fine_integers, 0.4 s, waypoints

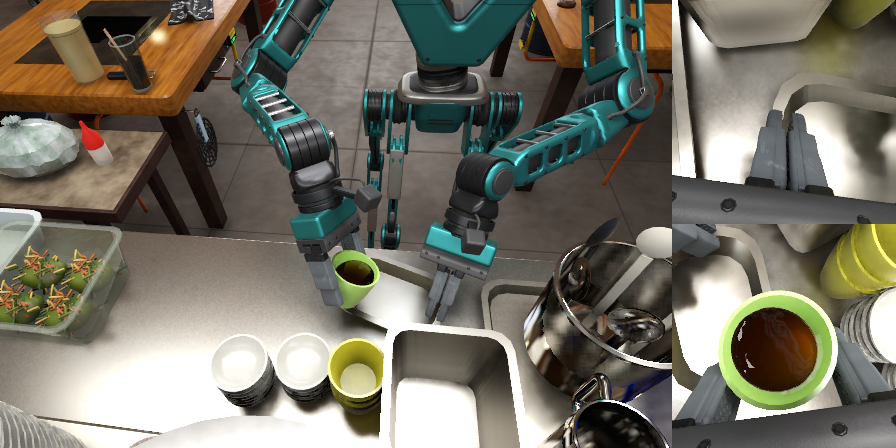R 616 -170 79, 46 30 -83, 86 -38 34, 69. L 620 -32 30, 60 -23 -77, -34 -94 1, 6. Camera 934 -116 591, -64 -12 -76, -13 99 -5
61605,-16962,7851,24323,17282,8958,6889,62043,-3214,3043,27990,-4826,10056,623

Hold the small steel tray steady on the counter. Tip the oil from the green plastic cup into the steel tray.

62663,-16303,8258,21061,19886,9005,6519,62057,-3199,2998,28068,-4932,10116,405
